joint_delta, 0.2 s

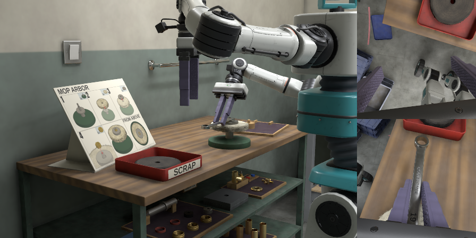R joints 50 17 -34 75 76 -95 118, 517 -33 930, -11 63 -76, 99 17 -1, 19. L joints 127 84 -105 124 -74 106 -108, 319 371 1075, 0 0 -100, 50 -86 0, 128. Torso joints 393. Base. Camera -477 1291 1227, 66 -73 -17, -74 -67 -1

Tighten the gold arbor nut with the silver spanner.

R485503509523472537558482 L499499499498499499499500 B500500500
